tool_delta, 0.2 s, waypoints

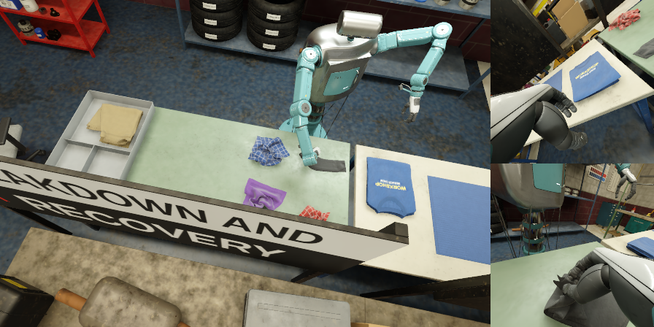R 474 1550 900, -21 88 43, 90 0 43, 0, tips 16 41 123, 21 56 125, 4 55 124. L 1033 1362 1057, 0 100 0, -13 0 99, 44, tips 15 -18 124, 21 -76 125, 4 -76 126. Base. Camera 1585, 4 89 46, 100 -5 0

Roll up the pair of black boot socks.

R500500500500500500516t499490502i500507501m500508502 L500500500500500500501t500500500i500501500m500500500 B500500500
